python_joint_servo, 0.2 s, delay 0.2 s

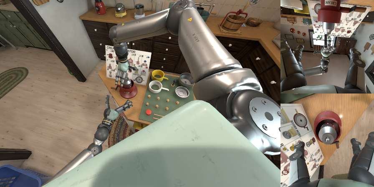R joints 103 24 -120 81 -68 16 20, 607 -179 202, 0 0 -100, -60 80 0, 126, tips 0 -75 145, 23 102 129, 0 74 147, -23 102 130. L joints 12 37 -73 110 30 0 -65, 467 -47 170, 72 -69 0, 69 72 -1, 126, tips 0 76 145, 23 -103 129, 0 -74 147, -23 -103 129. Torso joints 827. Base. Head -29 57. Camera 116 -33 740, 47 -26 -84, -48 -88 0
right.servo_j([1.806, 0.415, -2.088, 1.406, -1.190, 0.275, 0.345])
right.gripper.move(0.126)
right.move_thumb(0.000, -0.075, 0.145)
right.move_index(0.023, 0.102, 0.129)
right.move_middle(0.000, 0.074, 0.147)
right.move_ring(-0.023, 0.102, 0.130)
left.servo_j([0.205, 0.638, -1.276, 1.920, 0.515, 0.001, -1.137])
left.gripper.move(0.126)
left.move_thumb(0.000, 0.076, 0.145)
left.move_index(0.023, -0.103, 0.129)
left.move_middle(0.000, -0.074, 0.147)
left.move_ring(-0.023, -0.103, 0.129)
torso.move(0.827)
base.move(0.000, 0.000, 0.000)
head.move(-0.500, 1.001)

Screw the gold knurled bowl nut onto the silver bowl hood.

right.servo_j([1.819, 0.513, -2.101, 1.544, -1.173, 0.223, 0.293])
right.gripper.move(0.114)
right.move_thumb(0.000, -0.065, 0.145)
right.move_index(0.023, 0.103, 0.129)
right.move_middle(0.000, 0.064, 0.147)
left.servo_j([0.205, 0.638, -1.276, 1.920, 0.516, 0.001, -1.138])
left.gripper.move(0.114)
left.move_thumb(0.000, 0.066, 0.145)
left.move_index(0.023, -0.102, 0.129)
left.move_middle(0.000, -0.064, 0.147)
left.move_ring(-0.023, -0.102, 0.129)
